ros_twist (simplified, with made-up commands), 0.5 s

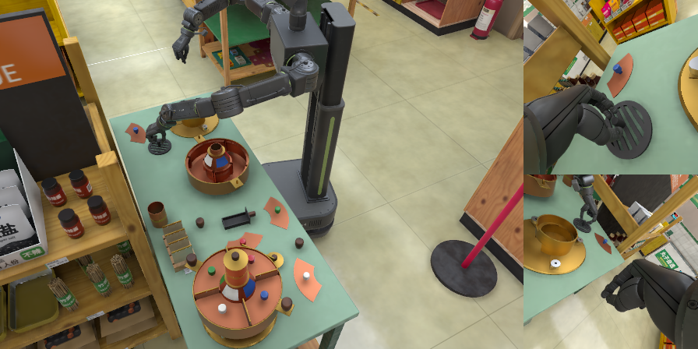R 507 -280 172, 0 0 -100, 80 60 0, 0, tips 8 39 101, 18 38 104, 5 37 58, -8 34 51, -18 33 46. L 651 100 37, 0 0 -100, -93 36 0, 23, tips 12 -22 104, 20 -57 105, 5 -57 105, -8 -34 55, -18 -33 50. Base. Camera 453 1388 1170, -13 -66 -74, -98 18 1

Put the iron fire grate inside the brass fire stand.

right_twist: {linear: {x: 0.000, y: 0.000, z: 0.000}, angular: {x: 0.00, y: 0.00, z: 0.00}}
right_gripper: {position: 0.000}
right_thumb: {thumb_x: 0.000, thumb_y: 0.000, thumb_z: 0.000}
right_index: {index_x: 0.000, index_y: 0.000, index_z: 0.000}
right_middle: {middle_x: 0.000, middle_y: 0.000, middle_z: 0.000}
right_ring: {ring_x: 0.000, ring_y: 0.000, ring_z: 0.000}
right_little: {little_x: 0.000, little_y: 0.000, little_z: 0.000}
left_twist: {linear: {x: 0.001, y: 0.000, z: -0.004}, angular: {x: 0.00, y: 0.00, z: -0.02}}
left_gripper: {position: 0.014}
left_thumb: {thumb_x: 0.000, thumb_y: -0.008, thumb_z: 0.000}
left_index: {index_x: -0.001, index_y: 0.007, index_z: 0.000}
left_middle: {middle_x: 0.000, middle_y: 0.009, middle_z: 0.000}
left_ring: {ring_x: 0.000, ring_y: 0.000, ring_z: 0.000}
left_little: {little_x: 0.000, little_y: 0.000, little_z: 0.000}
cmd_vel: {linear: {x: 0.000, y: 0.000}, angular: {z: 0.000}}
